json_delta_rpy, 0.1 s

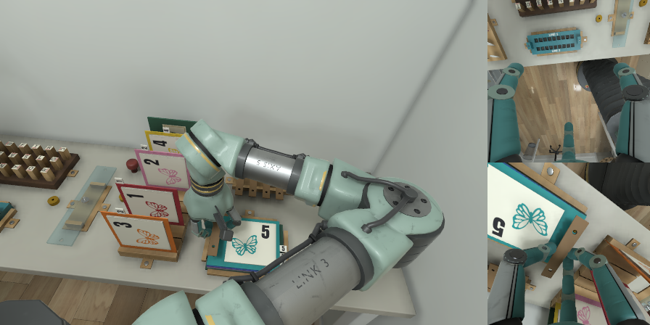R 328 -377 63, 0 0 -100, 40 92 0, 12, tips 0 -30 146, 6 2 147, -6 2 147. L 484 166 327, 0 0 -100, 0 -100 0, 142, tips 0 82 147, 71 -41 147, -71 -41 147. Base. Camera 13 -316 595, 65 -26 -71, -32 -94 5

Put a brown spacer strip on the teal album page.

{"right": {"position": {"x": -0.3, "y": -0.3, "z": -2.8}, "grip": 0.00}}
